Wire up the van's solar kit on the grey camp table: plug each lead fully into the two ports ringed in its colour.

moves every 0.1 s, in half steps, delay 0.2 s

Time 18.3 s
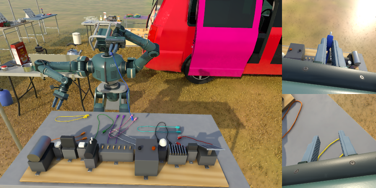C531 R346693502467576444414500551042e300637571 L460574472490534407401500511012e524593552

L392500500499508501500
L394498499500510500500
L392498500500510500500
L392498500499508501500
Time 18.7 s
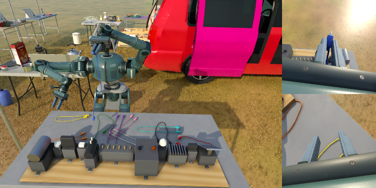C531 R346693502467576444414500551042e300637571 L436574471484534407401500517012e508589547

L394500499497508500500
L394502499500508500500e409498501
L394504499501508499500e402504505
L395510500501508499500e399516505
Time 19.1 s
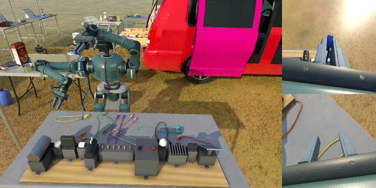C531 R346693502467576444414500551042e300637571 L412574471478534409403500524012e488588544

L399526502507510499500e402526505
L409540504511510498500e409530507
L436556509514508495500e442524501
L469568517519506494500e485516489
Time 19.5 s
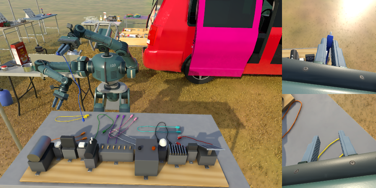C531 R346693502467576444414500551042e300637571 L389577471472538412405500530012e466591546

L513572526523508493500e542502475
L546572534522508491500e582494466
L567572539522508491500
L573570542520508493500
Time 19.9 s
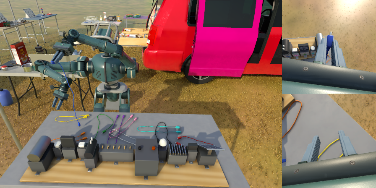C531 R346693502468576444414500550042e300637571 L381591475469551419406500535012e463595543

L574568543517508492500
L573566545513508494500
L573566545510508496500
R506500500500500500540 L574564546509508498500
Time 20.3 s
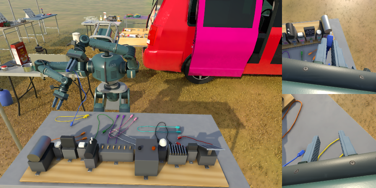C531 R346693502468576444414500550042e300637571 L396607484468563429409500541012e485595537

R528502499500504500540 L573564548509508495500
R555502499500508500540 L570566547509508495500
R578504497500510500536 L570568545507508496500
R594506496500512500500e581468384 L569570543507508496500e579530515
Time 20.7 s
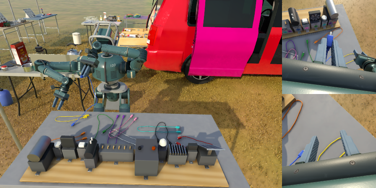C531 R349693502467576445414500551054e302635567 L412621494466568435412500547012e505600536

R602506497500512500500e601472385 L562576541507508496500
R603506498500512500500 L555582537507508496500
R601506498500512500500 L545584529507508496500
R594506496500512500500 L537584520507508496500
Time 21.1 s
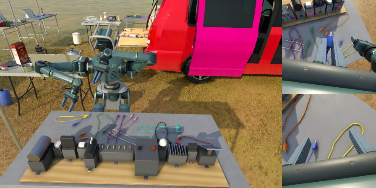C531 R368694501462577448419500559090e318629544 L427637503464572441415500552012e522607538

R582506498500510500500 L528576516506506495500
R568504498500508500500e578490464 L521564511504506496500
R538502498e548482484 L510536508
R513500499 L504510502
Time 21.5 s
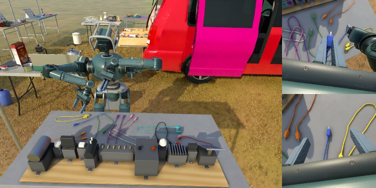C531 R387696501458577451424500565090e340630527 L435653508463575446417500556012e531616539

L499500501
hold
hold
hold
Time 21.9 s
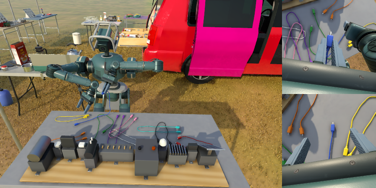C531 R394696501457576452426500567090e347627525 L437660509462576448419500558012e533619539

hold
hold
R479516486500508500460
R462534473500514500460
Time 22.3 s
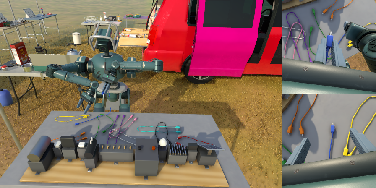C531 R394696501457577452426500567090e347627525 L437660509462576448419500558012e533619539

R459554470500516500460
R469566474500518500460
R480566483500516500460
R488560489500514500465
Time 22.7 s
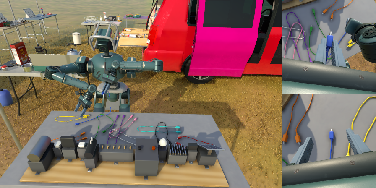C531 R388703496453577456432500573070e344632525 L437660509462576448419500558012e533619539

R495548494500512500500
R497536497500508500500
R500520500
hold
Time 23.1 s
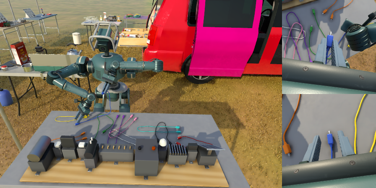C531 R385716494448577462441500581034e346641523 L437660509462576448419500558012e533619539

hold
hold
R500502500
R500506500
R501508499500502500500
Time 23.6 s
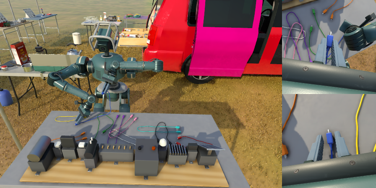C531 R385719494448577463442500581026e346642523 L437660509462576448419500558012e533619539

R501510499
R500512500
R500512500
R500510500e501500499
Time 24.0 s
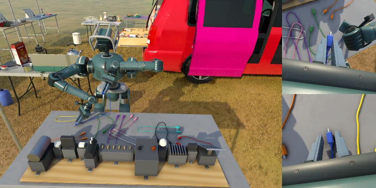C531 R385720493447577463443500582026e347644523 L437660509462576448419500558012e533619539

R500510500e504502499
R501512501e504504499 Le500496503
R501512501
R500500500 L499500499
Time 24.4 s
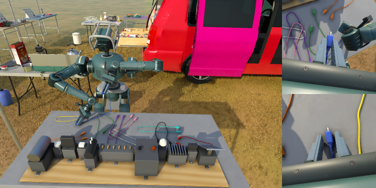C531 R385723493447577463443500582026e348644522 L437660509462576448419500558012e533619539

hold
hold
hold
hold
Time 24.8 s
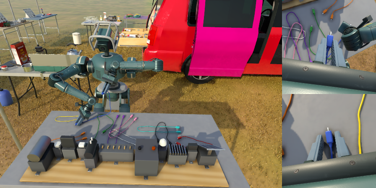C531 R385723493447576463443500582026e348644522 L437660509462576448419500558012e533618539

hold
R503500503
R504500504500500500474
R504500504
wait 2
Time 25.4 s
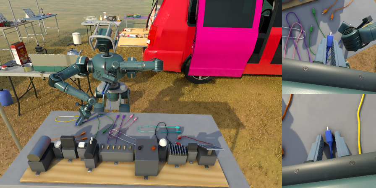C531 R385723494447577463443500582026e348644522 L437660509462576448419500558012e533618539

hold
hold
R500496500 L503500497
R501472499500496500500 L515500484500496500500
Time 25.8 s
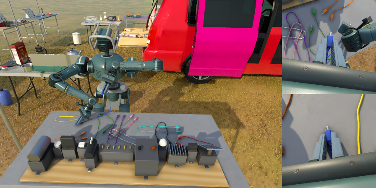C531 R385723494447577463443500582012e348644522 L437660509462576448419500558012e533618539

R503442497500492500500 L530500468500492500500
R507418493500488500500 L545500454500488500500
R513404491500482500500 L552502447500486500500
R522398488499478501500 L561504445497486500500
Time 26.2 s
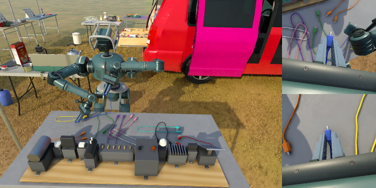C531 R386714494449577461439500579012e346641523 L441660504464576446416500555012e535619540

R529398484499478501500e501438516 L565506444497486500500
R541402479500478500500e509440513 L568510444500484500500
R548406476500476500500 L568514444500484500500
R555412472499476501500 L565518444497484500500
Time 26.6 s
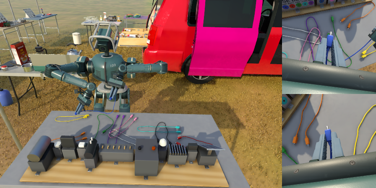C531 R391692491456576453427500568012e344628526 L455661492470576442411500545012e542625545

R564418466499478501500 L564524445497484500500
R574428463500478500500 L561530445500484500500
R581442459500476500500 L555534445500484500500
R587464451499476499500 L548540443499486499500
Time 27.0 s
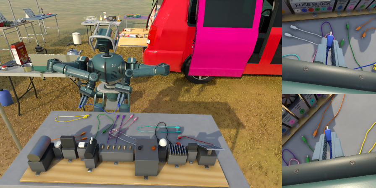C531 R405673484464576445416500555012e350618528 L469665480477575438406500534012e548630549

R589486444499476499500 L543548443499486499500e499516493
R583514436497476500500 L534554442499484501500e492516485
R573540431497476500500 L527556443499484501500e486518478
R557564432499476499500 L518560443499486499500e479520471
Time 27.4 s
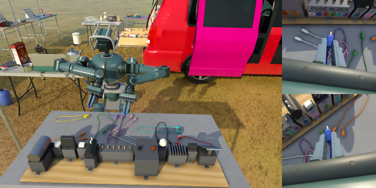C531 R424666473475576440408500539012e363616525 L480675467485575436403500523012e548634548

R539580433499476499500 L511562444499486499500e472520466
R520588436497476500500e513552485 L505564449500486500500
R510592440497476500500 L500562452499486501500
R501592445499478499500 L498560456497486500500
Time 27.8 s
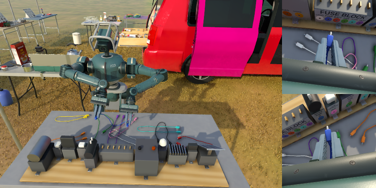C531 R435680458486575435402500521012e373626521 L484688454492575434401500512012e544638542

R495592450500480500500 L498556462499488499500
R492580456500484500500 L496548469500492500500
R493570463499486499500 L496542474499494501500
R494558470 L498536477
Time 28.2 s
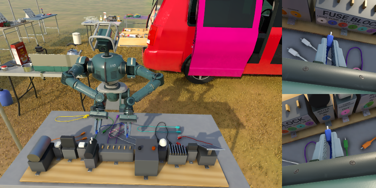C531 R436699447496575433400500505012e374638519 L483701445498575433400500503012e536644535

R494546478500498500500 L498530483
R498526489 L500516492
L499506499
hold
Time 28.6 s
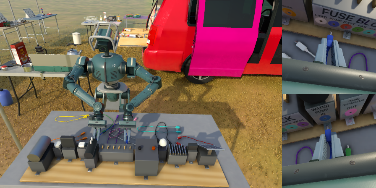C531 R435710441500574433400500500012e375646518 L483709440499574433400500501012e532649531

hold
hold
R500502500 L501500499
R502510493 L499508493
R504518486 L495516488501500499500
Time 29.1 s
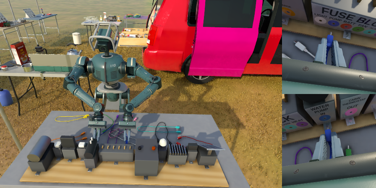C531 R435711441500574433400500501012e376647518 L482709440499574433400500501012e532649531

R504516483 L495514483
R502508482 L497506481
R501502483 L499502484
R502500487 L499500487
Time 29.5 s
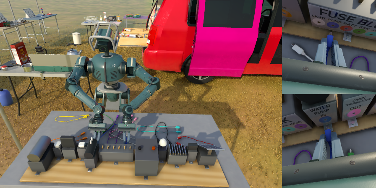C531 R436714438500574433400500501012e378650518 L482712437500575433400500501012e529651530

R501500489 L501500489
R499500487 L501500489
R499502487 L499500487
R499500487 L498500486
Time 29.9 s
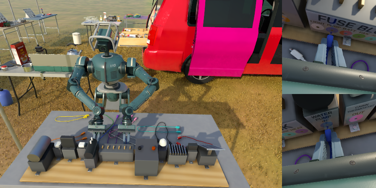C531 R436714434500574433400500501012e381651519 L482712434500575433400500501012e527651528

R500500482 L500500482
R498500477 L501500477
R497502476 L504498478
R498502477 L504498478
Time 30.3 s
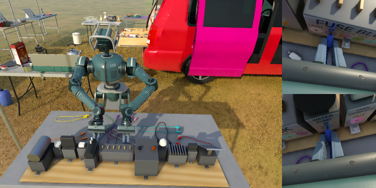C531 R436713433499575434400500501012e383653519 L481712432500575434400500501012e525652527

R497502476 L504498475
R498502480
L504498480
hold
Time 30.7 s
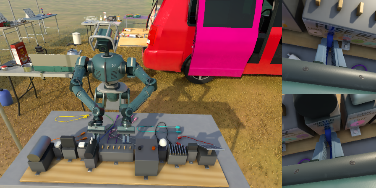C531 R436713432499575434400500501012e385653519 L481712431500576435400500501012e523652526

hold
R497502476 L504498475
R498502474
R499504487 L505500488
R499504501 L504500502
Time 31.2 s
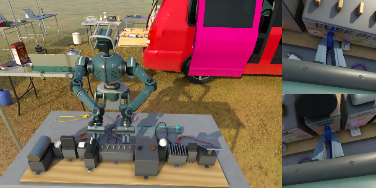C531 R436713432499576434400500501012e386654519 L481712431500576435400500501012e523652526

R498504504 L504500504
hold
L503500503500498500500
hold
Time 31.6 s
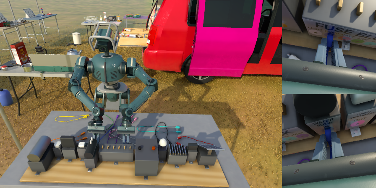C531 R436713432500574433400500500012e383652519 L481712431499575433400500501012e525652527

hold
R500500500500500500500 L500500500500500500500
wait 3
R500500500 L500500500
hold
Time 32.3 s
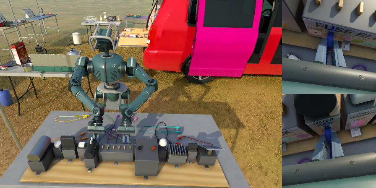C531 R436713432500574432400500500012e383653519 L481712431499574433400500501012e525652527

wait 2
R500500500500500500510 L500500500500500500510
R500500500500500500508 L500500500500500500508
hold
R499486511 L501490507
R500468527501502501500 L503474519
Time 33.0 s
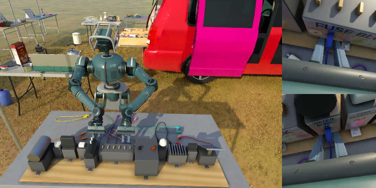C531 R436713432500574432400500500021e383653519 L481712431499574433400500501021e525652527

R499458538501494501500 L503462530
R501464543501480499500 L502460536
R498474542501472499500 L501462545501498499500
R498480542503466500522 L499462555501498499522
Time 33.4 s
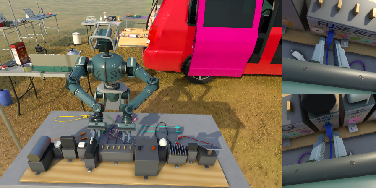C531 R436708437501574433400500499020e378647518 L482707435499574433400500501020e528650529

R499484541503464500500 L500466562503500500500
R499488541503464500500 L501472564e533476527
R499492544503464500500 L501476567503500500500e530478527
R499494544503464500500 L499478568
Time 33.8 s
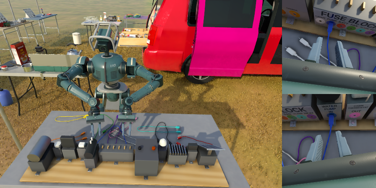C531 R436703447517575436403500474035e363642519 L482699447500575434400500500034e536645534

R501496543501464501500e457488512 L500482565503500500500
R501500543501464501500e464488511 L500486562
R500512535503464500500e468498510 L500498554503500500500
R500526524503464500500 L499516541
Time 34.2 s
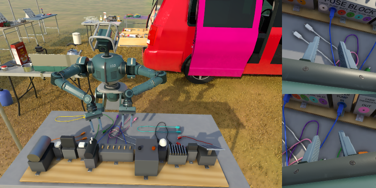C531 R435701456533576444414500449042e353640521 L482694462500576435400500500042e543642541

R499526511503474500500 L500520524
R498514504
hold
hold
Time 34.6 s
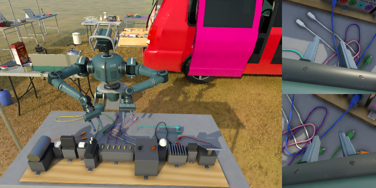C531 R435705462545577455429500430042e347641523 L482696471500576435400500500042e546642544

hold
B501502502
B503507507
B506513513
B510520519
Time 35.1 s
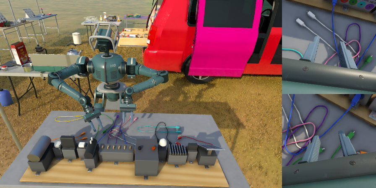C531 R436706462546577455429501429042e348641523 L482696471500576436400500500042e546642544

R503500500 B512525524
B514530529
B515532532
B516534533
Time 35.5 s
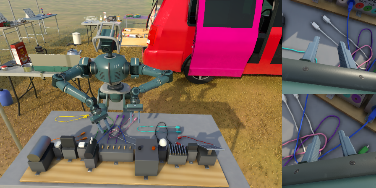C531 R452706459548577458433501425042e360641514 L498696470504576436400500495042e558642547

B516534533
B515533532
B514530529
B512526526
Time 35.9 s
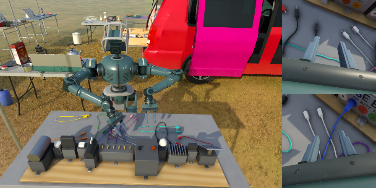C531 R482706455552577463441501419042e385641501 L526696471510576436401500485042e578642553

B510521521
B507516515
B504510509
hold
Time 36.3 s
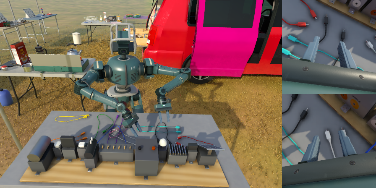C531 R504706454554577467447500415042e406641492 L547696473515576437403500477042e594642560

hold
hold
hold
hold
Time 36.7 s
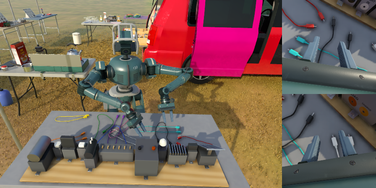C531 R511706454555577468449500414042e410641491 L553696475516576438403500475042e597642562

R497522500500496500485
R493542498500494500500
R494554497500492500500
R496552496499492499500
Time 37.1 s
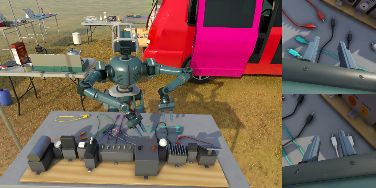C531 R510707454556577469450500413037e410642491 L553696475516576438403500475042e597642562

R497548500499494499500
R497538500500496500500
R500528500
R500520500
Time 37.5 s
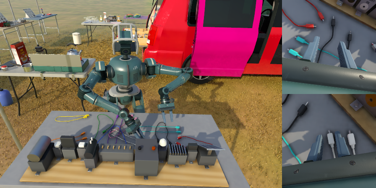C531 R510717454557577471455500411027e410649491 L553696475516576438403500475042e597642562

R500512500
hold
hold
R500506500501500501473
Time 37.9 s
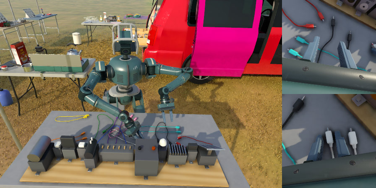C531 R509722454558576472456500410027e411652491 L553696475516576438403500475042e597642562

hold
hold
hold
hold
hold
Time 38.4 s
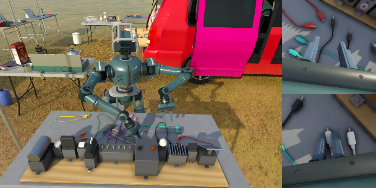C531 R509722453558577471456500410013e411652491 L553696475516576438403500475042e597642562

R507492502
R514466498e511478498
R517434492499502499500e506458500
R515410492497504494500
